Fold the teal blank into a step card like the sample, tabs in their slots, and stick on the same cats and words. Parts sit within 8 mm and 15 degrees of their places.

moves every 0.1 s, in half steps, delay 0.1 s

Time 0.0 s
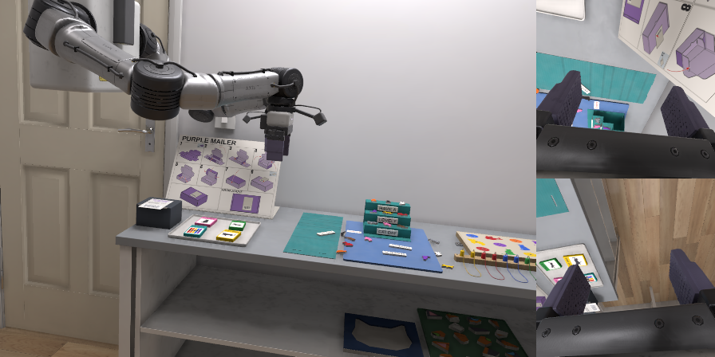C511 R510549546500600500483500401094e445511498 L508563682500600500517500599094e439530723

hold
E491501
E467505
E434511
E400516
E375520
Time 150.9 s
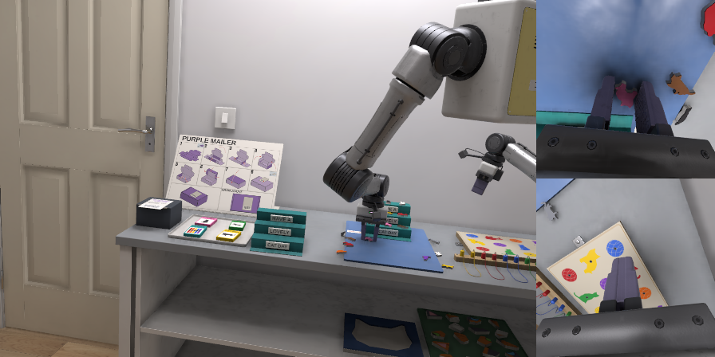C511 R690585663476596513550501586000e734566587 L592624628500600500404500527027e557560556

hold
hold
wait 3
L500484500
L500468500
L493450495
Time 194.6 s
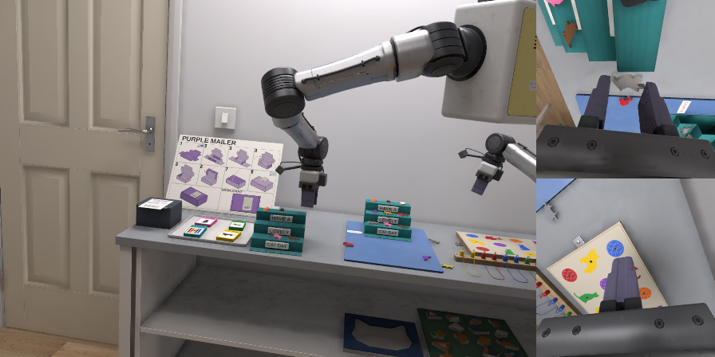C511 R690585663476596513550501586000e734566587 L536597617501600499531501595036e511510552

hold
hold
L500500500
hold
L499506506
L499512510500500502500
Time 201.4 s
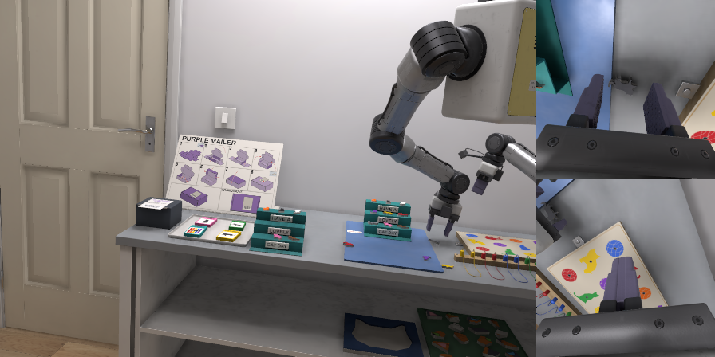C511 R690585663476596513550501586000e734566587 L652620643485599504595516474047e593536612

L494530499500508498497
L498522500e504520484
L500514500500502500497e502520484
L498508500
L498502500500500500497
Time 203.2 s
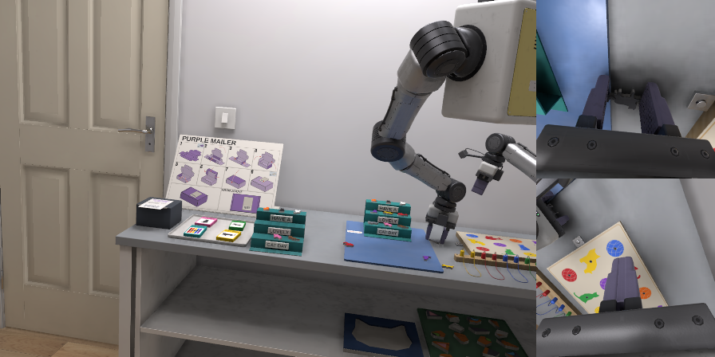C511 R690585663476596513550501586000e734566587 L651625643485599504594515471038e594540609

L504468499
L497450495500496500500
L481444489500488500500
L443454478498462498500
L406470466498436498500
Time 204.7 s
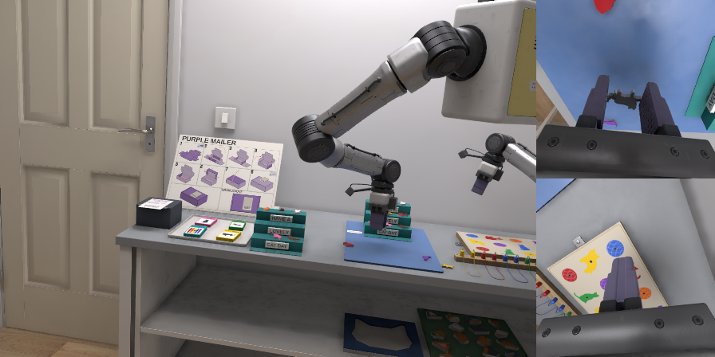C511 R690585663476596513550501586000e734566587 L592610611498600491537509592038e534538571

L398500433502422498500
L398500433502422498500e449456390
L398502433502422500500
L396502437504422501500
L393500444504422501500
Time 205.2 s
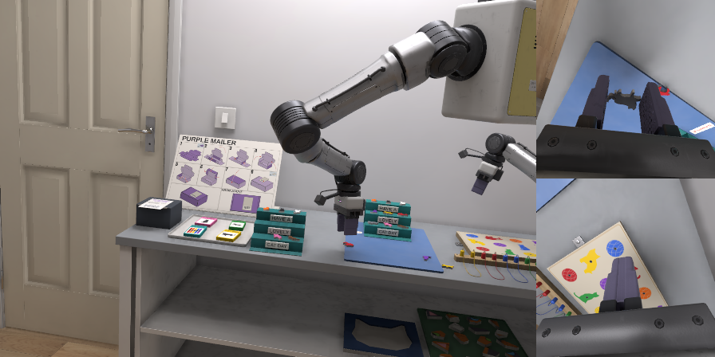C511 R690585663476596513550501586000e734566587 L565610594505600494467507594038e519529540

L387500458502422502500
L381500483502422502500
L378500505504422503500
L378500521504422503500
L379500529502422502500
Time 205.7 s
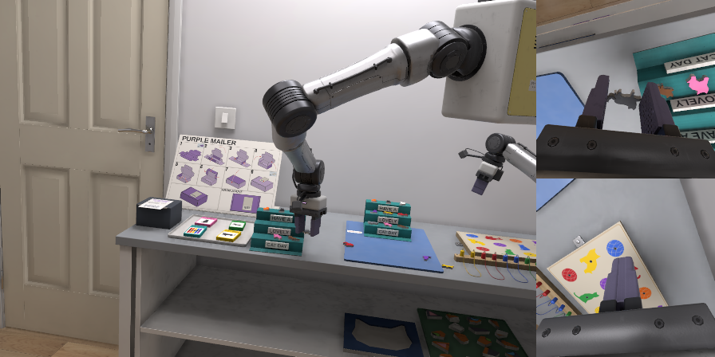C511 R690585663476596513550501586000e734566587 L534610588505600501413504548038e514517523

L380500535502422502500
L384502534501426504500
L411514526501444504500
L443526516502466502500
L477522509500484502500
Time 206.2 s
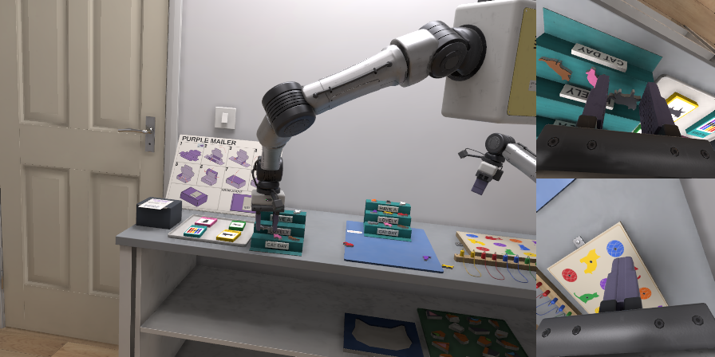C511 R690585663476596513550501586000e734566587 L506612595501600504401502488038e514518526

L493508503
hold
hold
L499508504500504500500
L499514508500506500500
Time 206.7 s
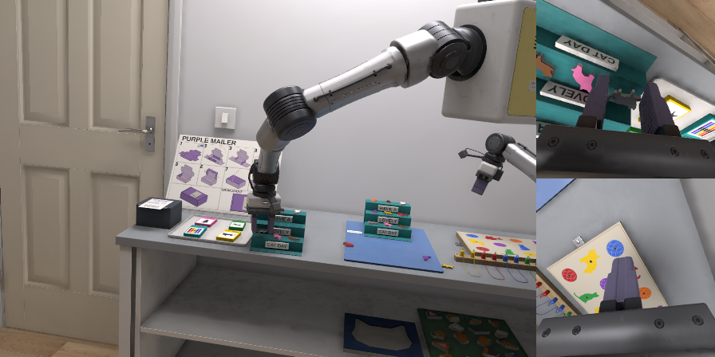C511 R690585663476596513550501586000e734566587 L504614596500600504401501485038e515520528

L501518510
L501518506498502500500e502508516
L500518502
L498514502
L500508500
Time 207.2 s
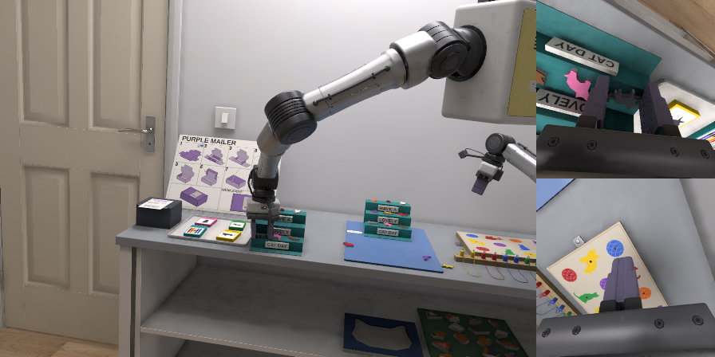C511 R690585663476596513550501586000e734566587 L504618598501600503401501487038e516523532

L500504498500500500509
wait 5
L500502498500500500507
hold
hold
L502504500
hold
hold
hold
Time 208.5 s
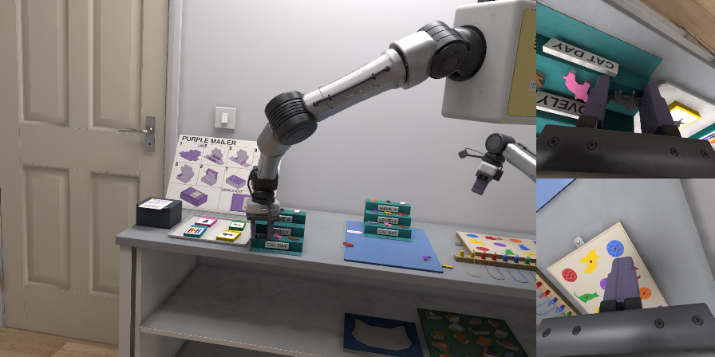C511 R690585663476596513550501586000e734566587 L504619598501600504401501487038e516523532

hold
L500500500
hold
hold
hold
L500500500500500500510
L500500500500500500505
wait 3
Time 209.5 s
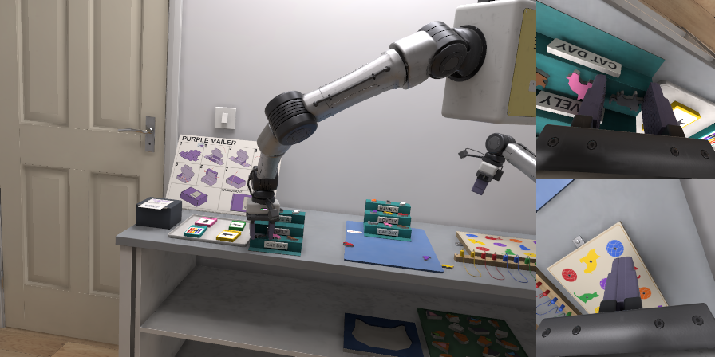C511 R690585663476596513550501586000e734566587 L504619598501600504401501487047e516523532

hold
L500496500
L500486500
L500482500
L500488500
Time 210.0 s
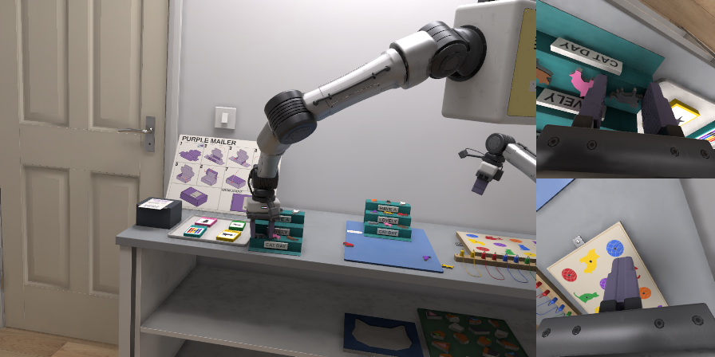C511 R690585663476596513550501586000e734566587 L504616598501600504401501487043e515522531

hold
hold
L500500500500500500467
hold
hold
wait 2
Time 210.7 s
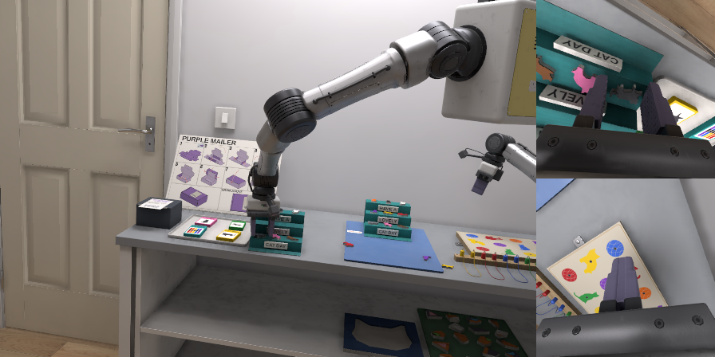C511 R690585663476596513550501586000e734566587 L504616598501600504401501487037e515522531

hold
hold
hold
L500502500
L500508500
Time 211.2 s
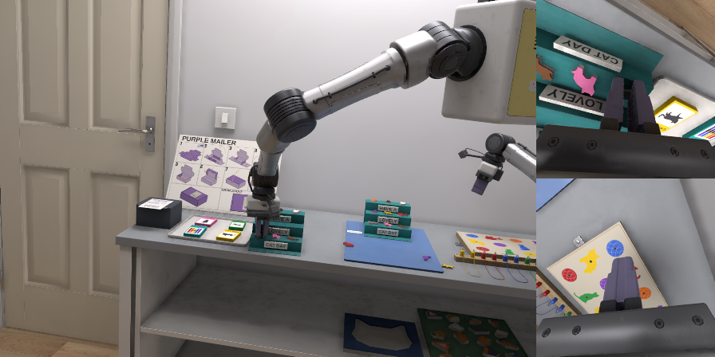C511 R690585663476596513550501586000e734566587 L504616598501600504401501487010e515522531

L500512500
hold
hold
L500488500
L502470498500500500532
L507450495
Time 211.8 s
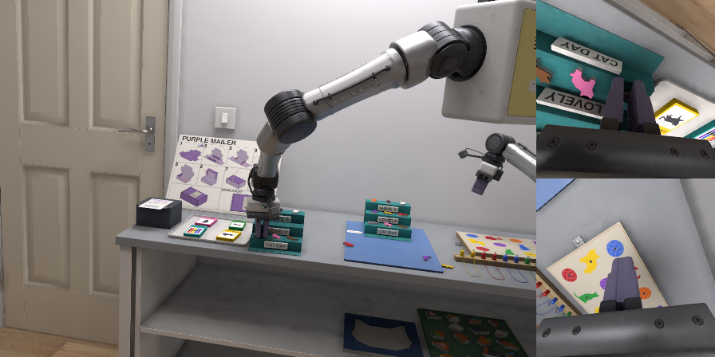C511 R690585663476596513550501586000e734566587 L504616598501600504401501487010e515521530

L520446487
L555464467500498500500
L590490450498496500500
L609504443498494500500
L611506445498494500500
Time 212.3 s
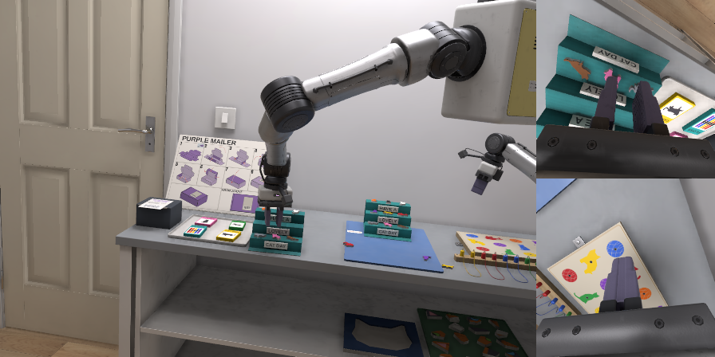C511 R690585663476596513550501586000e734566587 L515607591500600503401501486026e513515522

L609506445500494500500
L607508443500494500500
L609508443498494498500
L609506445498494498500
L609506447e516524488
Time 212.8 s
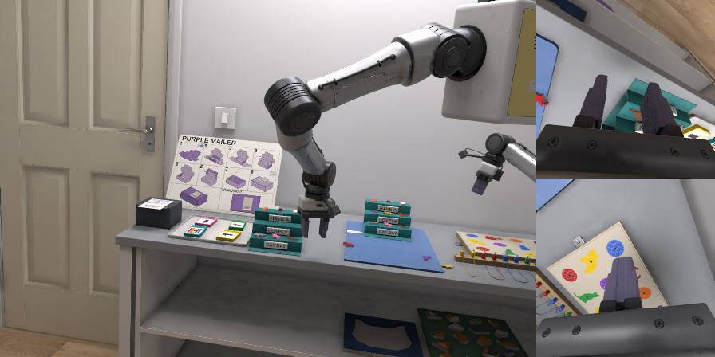C511 R690585663476596513550501586000e734566587 L544608576500600503402501480042e516516514

L610506449500496500500
L615506462498494500500
L618508476498494500500
L620508495498494500500
L620506509500494500500
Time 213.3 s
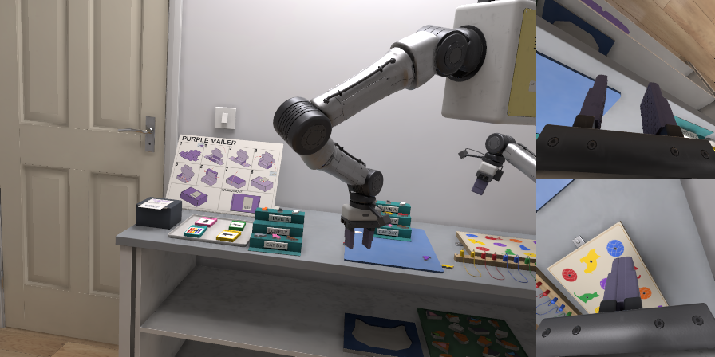C511 R690585663476596513550501586000e734566587 L573610565500600502403500476042e523528512

L619506519500494500500e565588538
L620506523498496500500
L620506525498496500500
L620506525500494500500
L618504523500494500500e595572542
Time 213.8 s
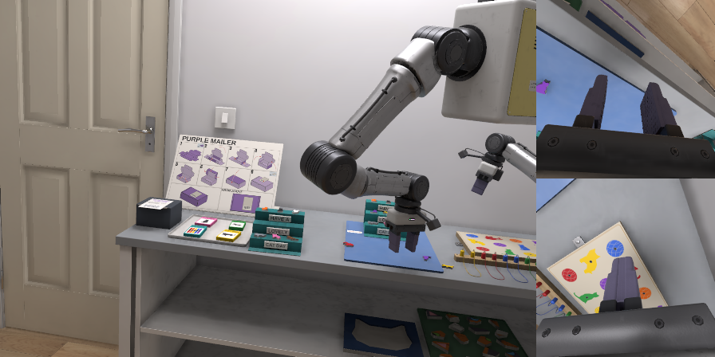C511 R690585663476596513550501586000e734566587 L608612570500600501405500470042e546555523

L618504523498494500500e597562544
L618506525498494498500e603554543
L616508523e604546537
L589518517500496500500e581532528
L555526512
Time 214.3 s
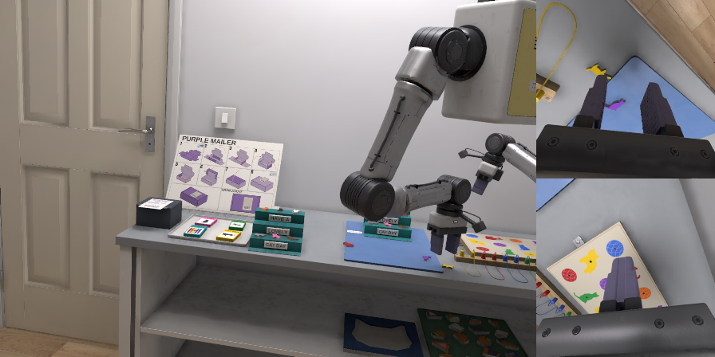C511 R690586663476596513550501586000e734566587 L639614576500600500406500466042e572568533

L523522505
hold
hold
hold
L497498504500480500493
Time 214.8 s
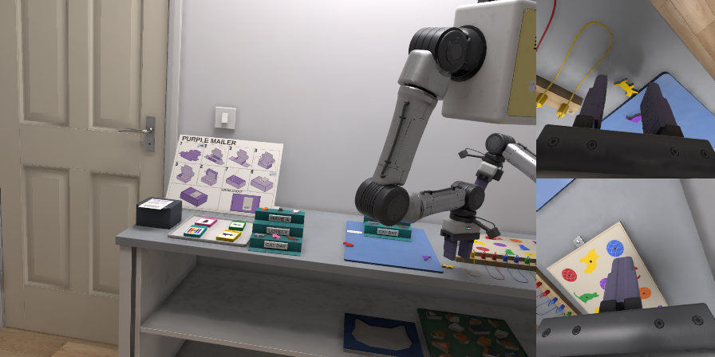C511 R690585663476596513550501586000e734566587 L644617577500600500406500465042e575569534

L497494506500458500500
L497492506500438500500
L497490508500426500500e534502456
L497490510500420500500e538500457
L497492510500422500500e542500460
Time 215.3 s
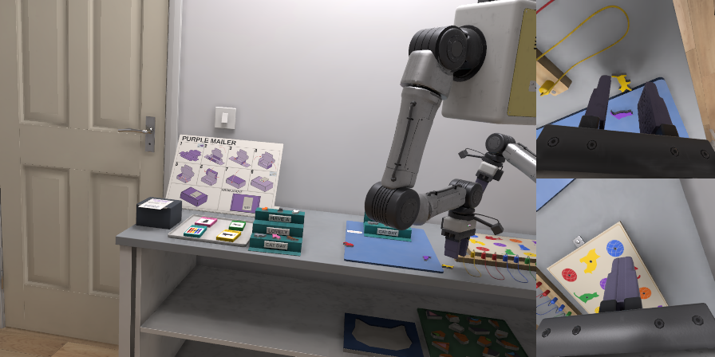C511 R690585663476596513550501586000e734566587 L643615579500600500434500425035e583570524

L497506508500440500500e535500469
L497516506502462500500e521500481
L497514504502482500500
hold
hold
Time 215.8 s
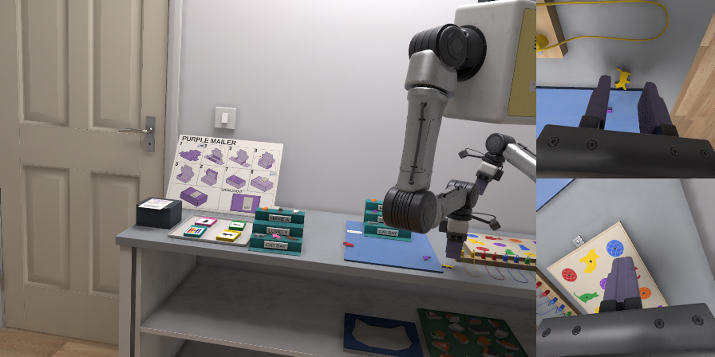C511 R690585663476596513550501586000e734566587 L643617581500600500469500405035e588570519

L500500500
L500502500500500500497
L500514502500500502496
L500526502
L499532504500502500497
L500532502
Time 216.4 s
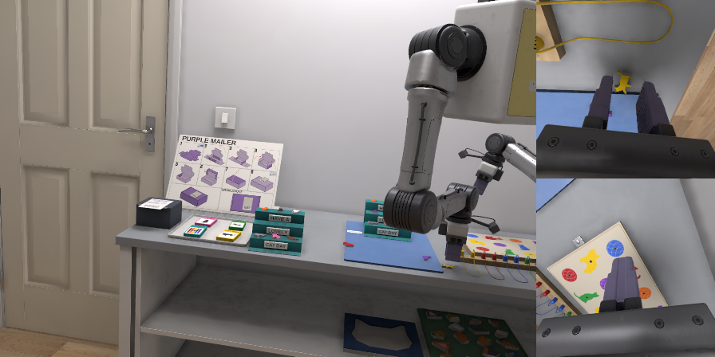C511 R690585663476596513550501586000e734566587 L643621581499600500469500405028e589570520

L500526502
L500518500500500500497
L500510500
L500504500500500500497
hold
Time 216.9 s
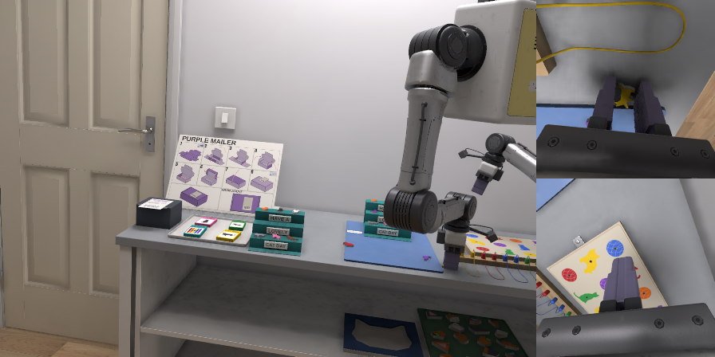C511 R690585663476596513550501586000e734566587 L642626581500600500468500405022e589570520

L502498500500500500497
hold
L500500498
L498500498500500500496
L498500500500500500509
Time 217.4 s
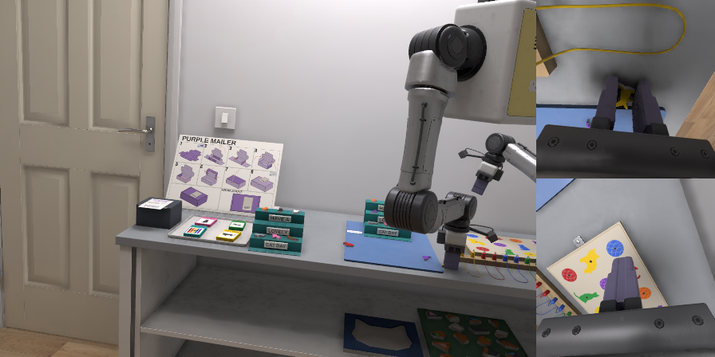C511 R690585663476596513550501586000e734566587 L643626581500600500468500405021e589570520

hold
hold
hold
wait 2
L502484500
L498468500e492500501
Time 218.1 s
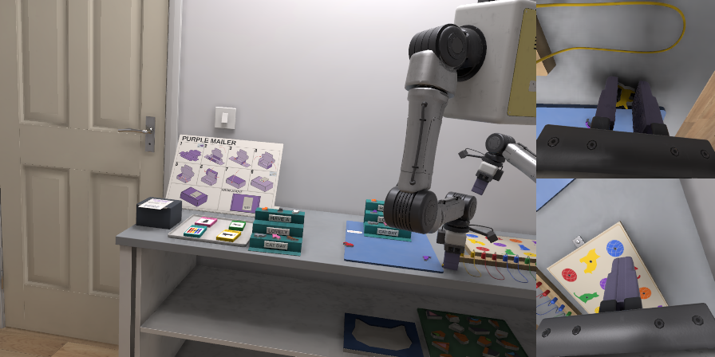C511 R690585663476596513550501586000e734566587 L642626581500600500468500405021e589570520

L477466503
L454478508
L446498511
L452514509
L471522506
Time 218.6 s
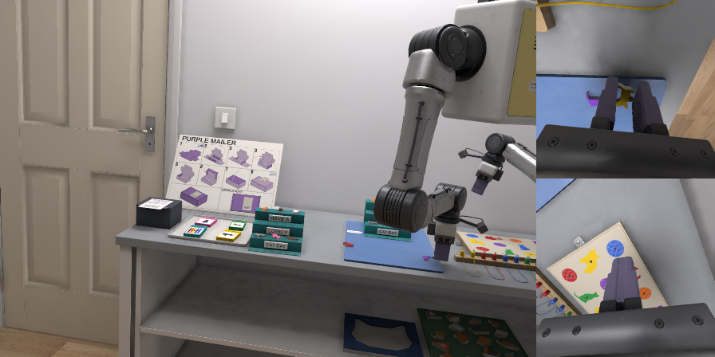C511 R690585663476596513550501586000e734566587 L633621583500600500468500405021e582569520

L490522501
L500516500
hold
L500500500
hold
L500500498500500500510
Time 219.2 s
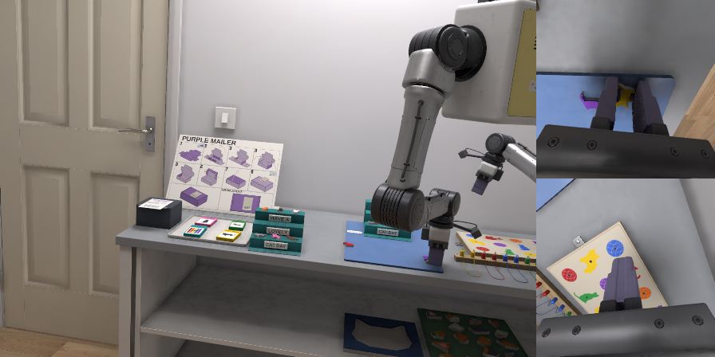C511 R690585663476596513550501586000e734566587 L632624583500600500468500405021e581569520

L500500500500500500505
hold
hold
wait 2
L500498500
L500484500
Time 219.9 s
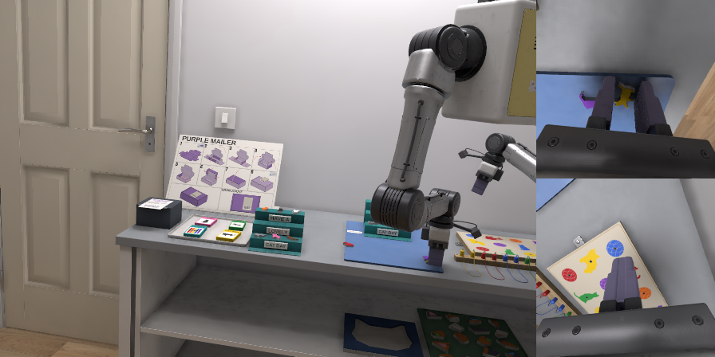C511 R690585663476596513550501586000e734566587 L632624583500600500468500405026e581569520

L500468500
L500454500e493498503
L498448498500506500525
L498462498500530500500
L499482496498554500500
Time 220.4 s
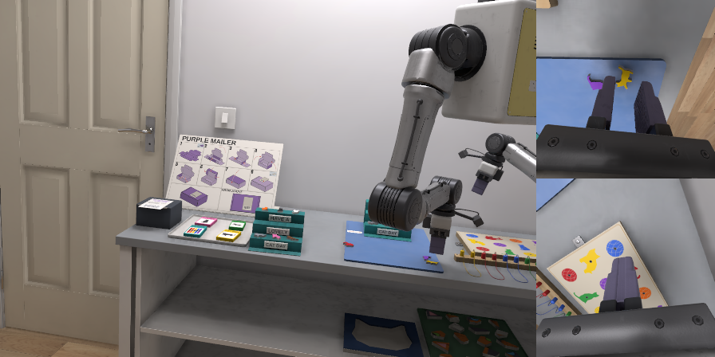C511 R690585663476596513550501586000e734566587 L631614583500600501464500407026e580568520

L499492496498568500500
L497496495500572500500e452494542
L497498493500574500500
L497498495500574500500
L499498496498574500500
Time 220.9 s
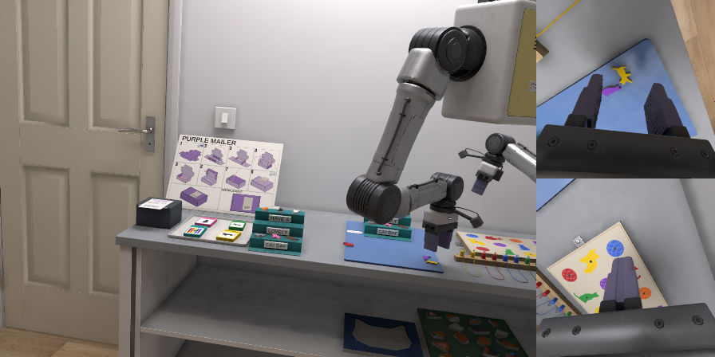C511 R690585663476596513550501586000e734566587 L631612582500600500416500446051e569567529

L499502496498570500500e464488543
L499514496500552500500
L497522495500530500500
L499518494500514500500
L500506498
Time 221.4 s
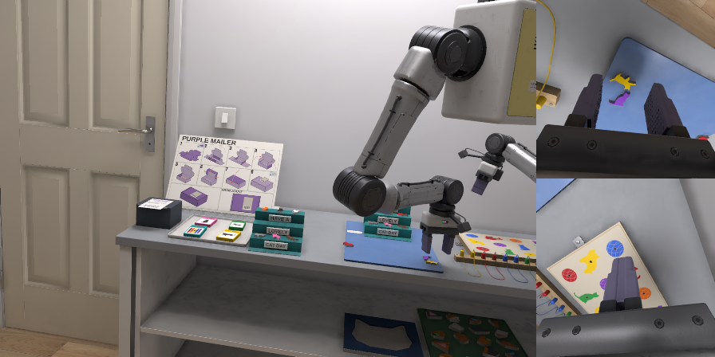C511 R690585663476596513550501586000e734566587 L630615580500600500400500490051e561565537

hold
hold
L502514502500500500497
L502528502498500500496
L502534500
L502530500500502498500
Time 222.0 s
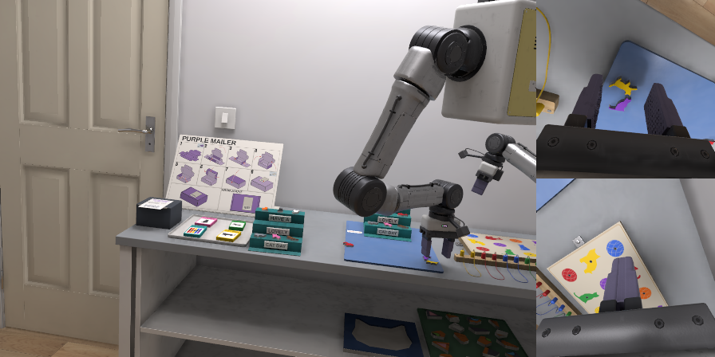C511 R690585663476596513550501586000e734566587 L630619581500600499400499491050e562565537

L500524500500502498497
L500518500
L500510500500500500497
hold
L500500500500500500497
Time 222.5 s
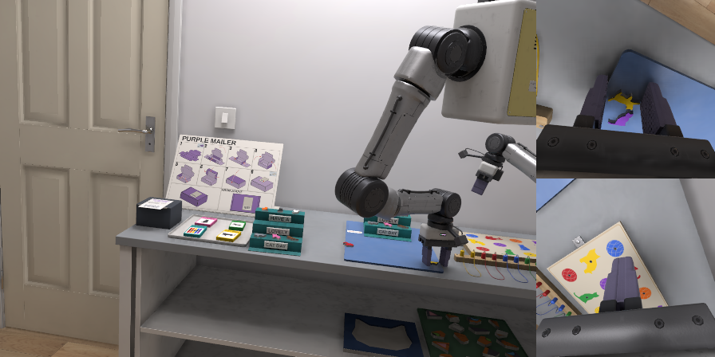C511 R690585663476596513550501586000e734566587 L631624581500600499400500492041e563565537

hold
L500500500500500500497
hold
hold
L500500500500500500496
L500500500500500500509
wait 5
L500484500
L498466500e491496505
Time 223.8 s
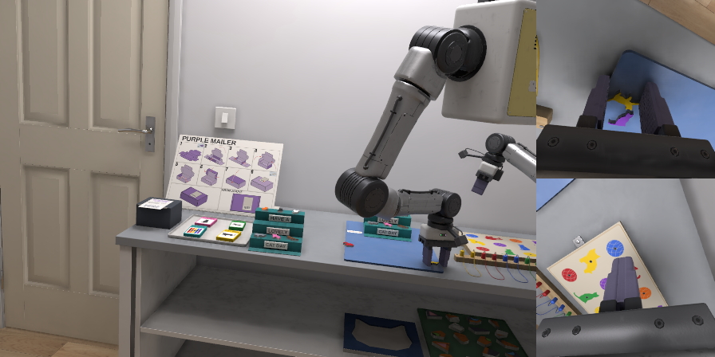C511 R690585663476596513550501586000e734566587 L631624581500600500400500492038e563565537

L492452501e485492506
L479444505e477490505
L445452514e454478499
L410468522e430464496
L387480524498498500500e418454492
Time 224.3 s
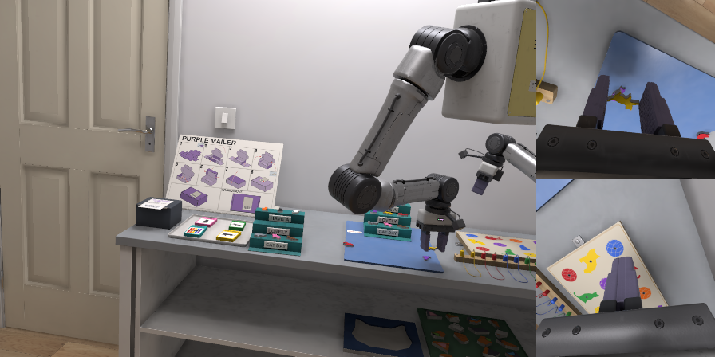C511 R690585663476596513550501586000e734566587 L623612583501600500400501492038e552560537

L385484524e421448489
L387486524e427446488
L389488527500498502500e433444486
L387490526e437444487
L387492526
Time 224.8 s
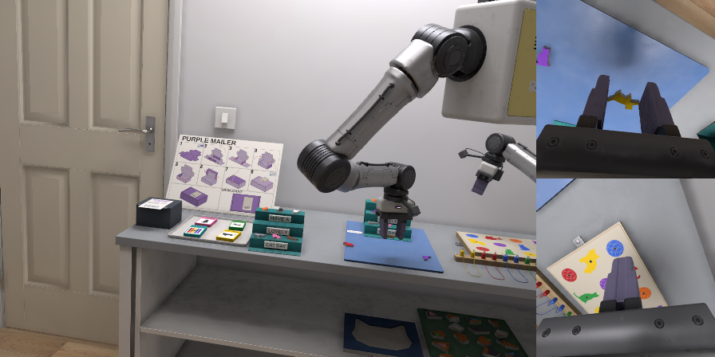C511 R690585663476596513550501586000e734566587 L593608589500600499400500491038e533546534

L387492524
L387492524498500500500
L387492524
L387490526
L387490524500498500500
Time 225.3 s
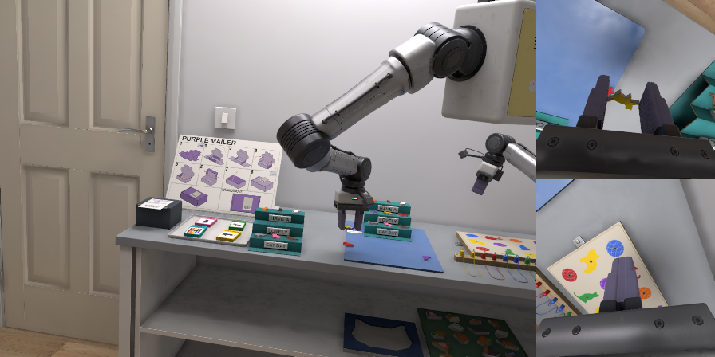C511 R690585663476596513550501586000e734566587 L563606596500600497400500491038e522532531

L387490524
L387492524
L387492526498500502500
L387490526
L393492525
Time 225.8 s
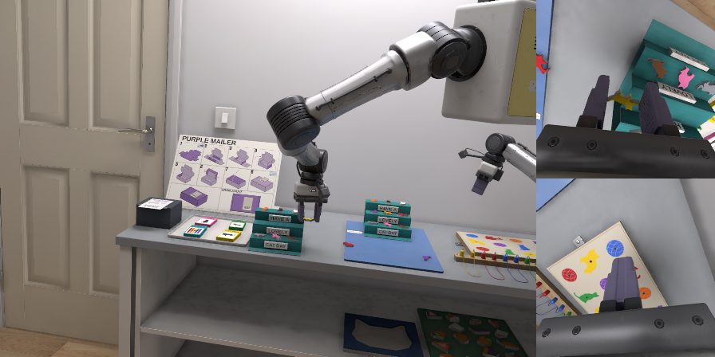C511 R690585663476596513550501586000e734566587 L536604602500600497401500490038e517525531

L419508517500498500500
L448522509
L477520505
hold
hold
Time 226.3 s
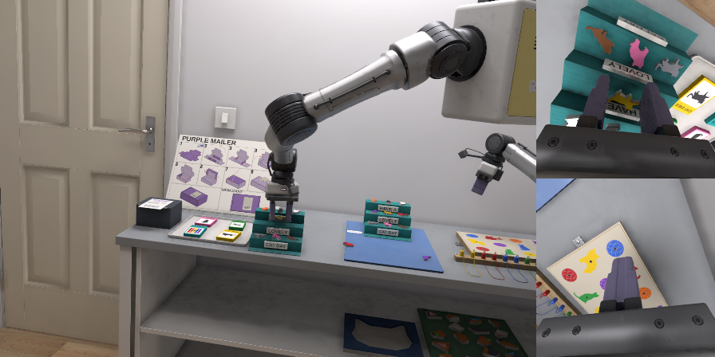C511 R690585663476596513550501586000e734566587 L517606606501600496401500489038e516524534

hold
L501508504500500502500
L503514508
L503518508
L501518506
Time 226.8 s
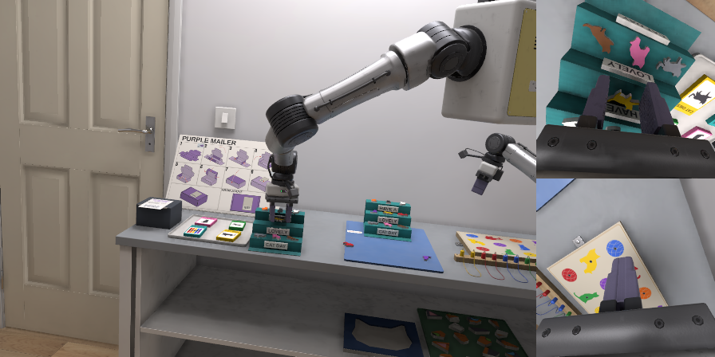C511 R690585663476596513550501586000e734566587 L517608607499600496401499489038e517525535

L500518502
L500514500
L500508500
L500506500500500500509
Le497496504
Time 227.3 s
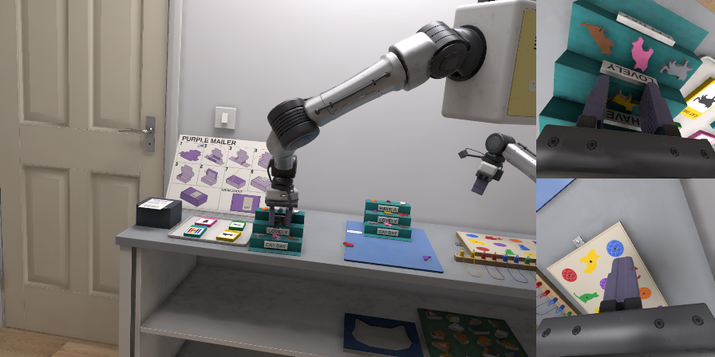C511 R690585663476596513550501586000e734566587 L517611608499600497401499489038e518527536

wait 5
L500502498500500500507
hold
L500504498
hold
hold
hold
hold
L500500500500500500500
hold
hold
hold
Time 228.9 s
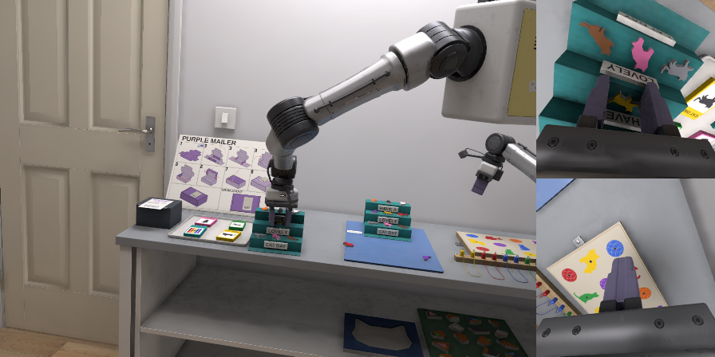C511 R690585663476596513550501586000e734566587 L517611608500600497401499489037e517526537

L500500500500500500510
L500500500500500500505
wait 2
L500496500
L500484500
L504466499500502502497
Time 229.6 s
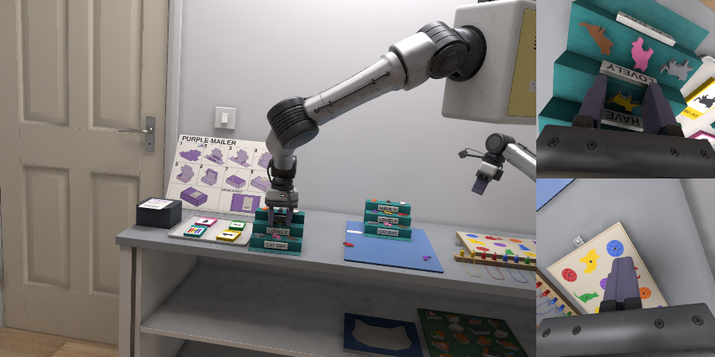C511 R690585663476596513550501586000e734566587 L517611608500600497401499489042e517526537

L511452495500506502500
L530452490500520500500
L562476478498552498500
L587500470498576500500
L598510465500586500500
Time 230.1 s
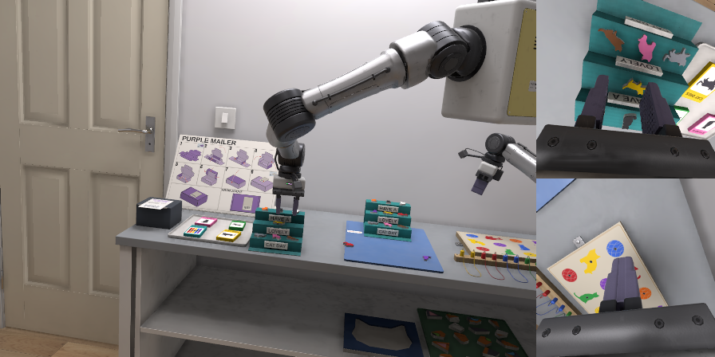C511 R690585663476596513550501586000e734566587 L524601605499600497400499508039e515522533

L598510465500588498497
L598512467500588498500
L598512467500588498500
L598512467500588498500
L597510469500588500500e507516519
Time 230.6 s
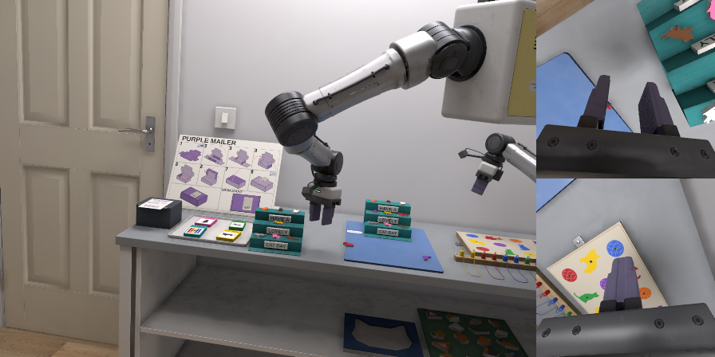C511 R690585663476596513550501586000e734566587 L550604597498600499437499577036e516524531

L600510476498588500500
L601508486498588498500
L604508497498588498500
L602508504500588498500
L601506516500588498500
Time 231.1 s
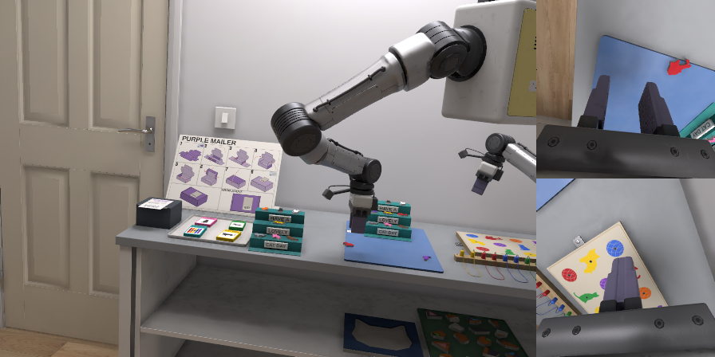C511 R690585663476596513550501586000e734566587 L576606591498600500513500599036e520531540

L600506520498588500500
L600506522498586500500
L603508517498586500500
L602510508498588498500
L601512502498588498500
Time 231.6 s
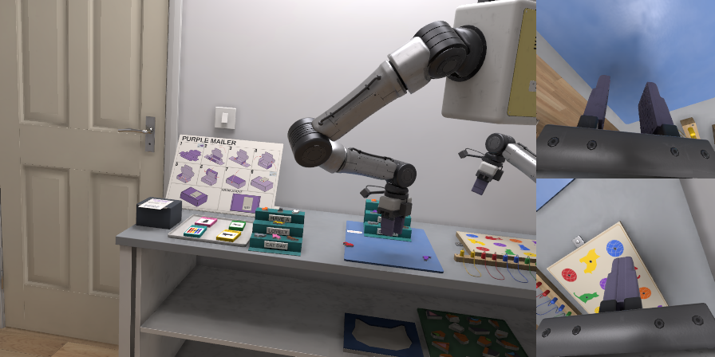C511 R690585663476596513550501586000e734566587 L603608596499600500581501559036e532541563

L600516494500588500500
L592522491500578500500
L568530491498556500500
L539530495498532500500
L514518498500514500500
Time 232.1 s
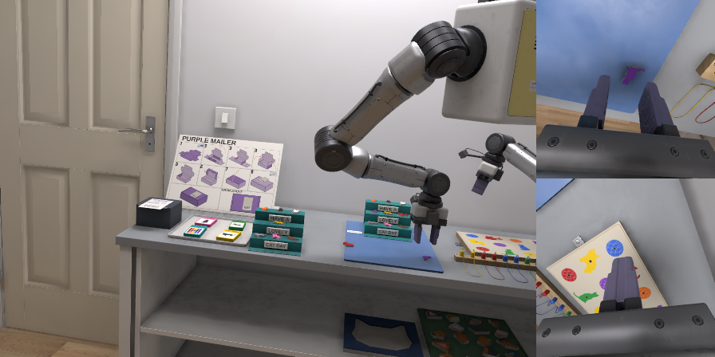C511 R690585663476596513550501586000e734566587 L628614594499600500599501489036e552546584

hold
hold
L500500500
hold
L500506500500500498497
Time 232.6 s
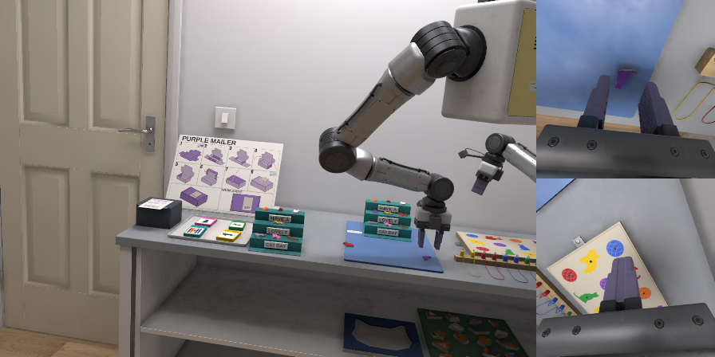C511 R690585663476596513550501586000e734566587 L629616594499600500599501485036e552546584

L500518498500500498496
L501528496
L505532497
L504530499500498500500
L502522500500498498497
